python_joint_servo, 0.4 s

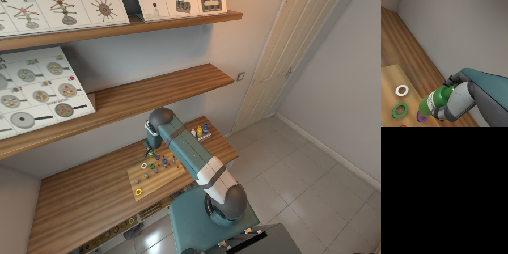R joints -26 61 98 -16 0, 585 276 201, 1 1 -100, 90 44 1, 43, tips 15 17 124, 22 75 126, 4 75 125. Torso joints 931. Base. Camera 13 148 1059, 61 -21 -76, -33 -94 0
arm.servo_j([-0.458, 1.067, 1.708, -0.288, 0.004])
arm.gripper.move(0.043)
arm.move_thumb(0.015, 0.017, 0.124)
arm.move_index(0.022, 0.075, 0.126)
arm.move_middle(0.004, 0.075, 0.125)
torso.move(0.931)
base.move(0.000, 0.000, 0.000)

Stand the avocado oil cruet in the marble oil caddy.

arm.servo_j([-0.287, 0.995, 1.771, -0.274, -0.005])
arm.gripper.move(0.028)
arm.move_thumb(0.016, 0.033, 0.121)
arm.move_index(0.021, 0.064, 0.124)
arm.move_middle(0.005, 0.068, 0.123)
